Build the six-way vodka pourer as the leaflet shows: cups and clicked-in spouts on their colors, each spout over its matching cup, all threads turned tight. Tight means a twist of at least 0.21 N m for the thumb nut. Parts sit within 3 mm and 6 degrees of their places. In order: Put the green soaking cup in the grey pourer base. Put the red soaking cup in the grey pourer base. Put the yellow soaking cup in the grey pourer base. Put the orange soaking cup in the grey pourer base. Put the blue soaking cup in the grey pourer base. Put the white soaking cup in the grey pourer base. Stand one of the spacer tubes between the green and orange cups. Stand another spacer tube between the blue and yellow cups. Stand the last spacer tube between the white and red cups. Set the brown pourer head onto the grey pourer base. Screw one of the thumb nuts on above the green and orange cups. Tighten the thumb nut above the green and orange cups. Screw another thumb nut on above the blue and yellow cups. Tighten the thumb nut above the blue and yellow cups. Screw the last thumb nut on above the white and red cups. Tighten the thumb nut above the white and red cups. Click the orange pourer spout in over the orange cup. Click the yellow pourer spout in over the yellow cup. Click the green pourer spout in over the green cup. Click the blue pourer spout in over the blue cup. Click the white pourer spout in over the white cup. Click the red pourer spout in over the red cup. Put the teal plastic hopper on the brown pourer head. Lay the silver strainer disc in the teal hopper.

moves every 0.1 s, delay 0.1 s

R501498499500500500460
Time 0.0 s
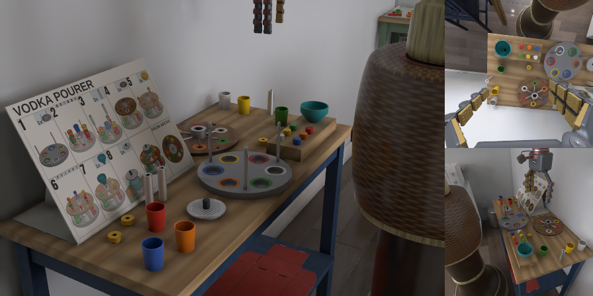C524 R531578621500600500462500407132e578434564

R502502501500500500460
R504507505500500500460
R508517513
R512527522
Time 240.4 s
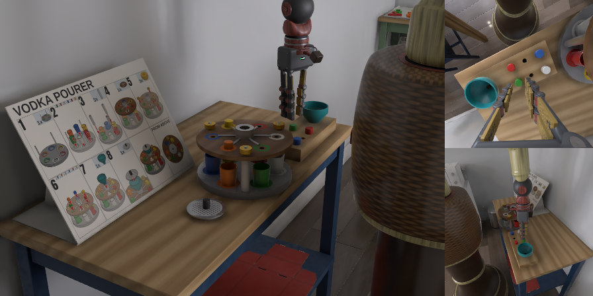C524 R547633612501600500419500441030e560461595

hold
R500498498
hold
hold
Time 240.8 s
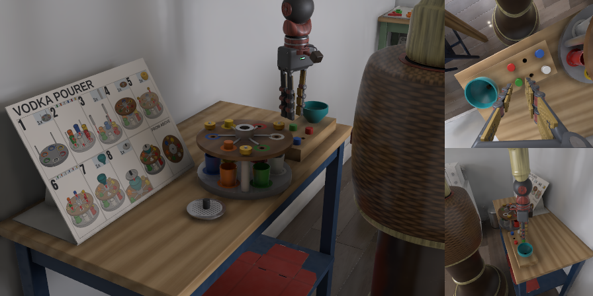C524 R547633612501600500419500441030e560461594

hold
R501503499
R501507499
R501513498
R501515498500500501483
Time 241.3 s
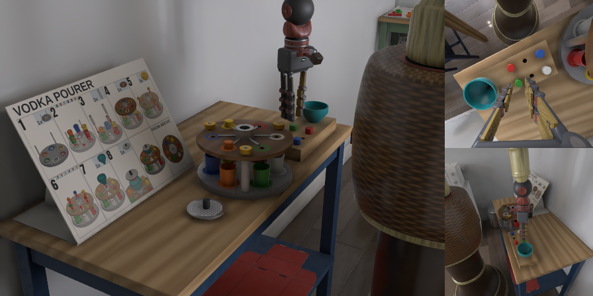C524 R547634612501600500419500441030e559462595

R501513498
R501508499
R501503498500500500500
hold
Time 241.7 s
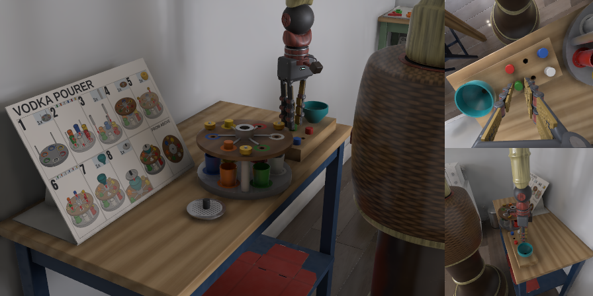C524 R547640612500600499419500441024e558467598

hold
R500491499
R500483499
R500469498500500500490
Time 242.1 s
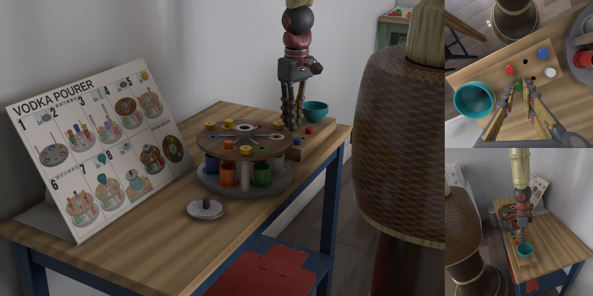C524 R547640611500600499419500441019e558467598

R500459495
R496454486500499500500
R491458474
R487464463
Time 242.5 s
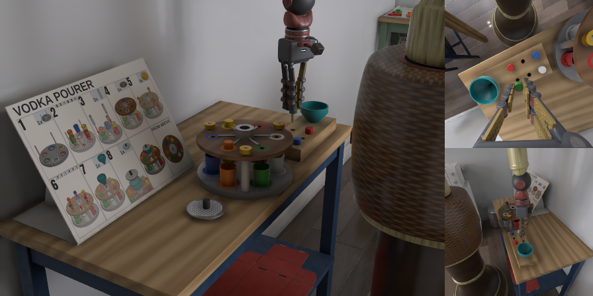C524 R547625609500600500419500441019e562454589

R484469457499499500500
R483474454499498500500
R482478452
R482482451499499500500e488485464
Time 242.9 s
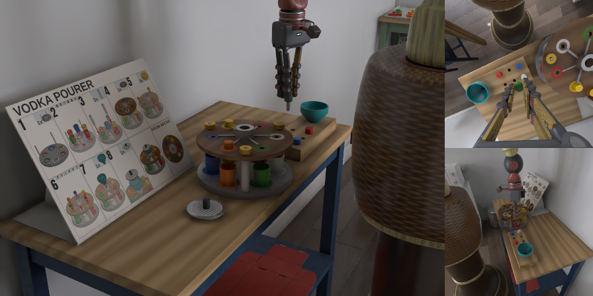C524 R540611591500600500421500439019e560440569

R482484450499499500500
R482486450
R482489449499498500500
R481492449
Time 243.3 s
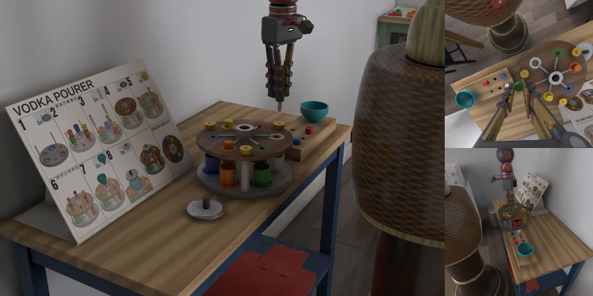C524 R532605570501600500421501438019e557435553

R481495449
R482500450499499501500
R483505453
R487514463499499501500
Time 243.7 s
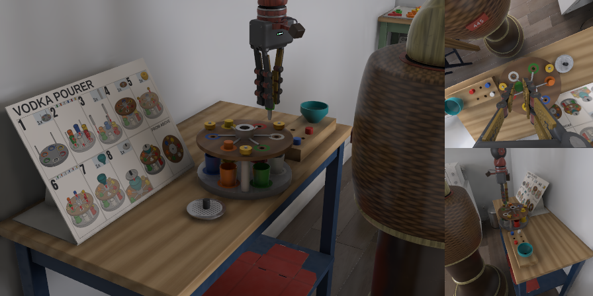C524 R525604552501600500423501437019e553434542

R492520476499499500500
R496521489
R499517497
R501509500
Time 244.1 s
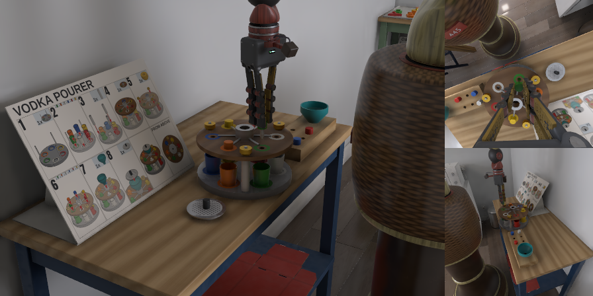C524 R520612540501600500423501436019e543441536

hold
R502498500
hold
hold
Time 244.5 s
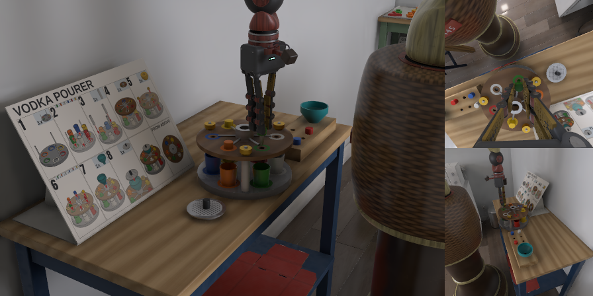C524 R520614540501600500423500436019e542442536

hold
R500499502
R501499502
hold
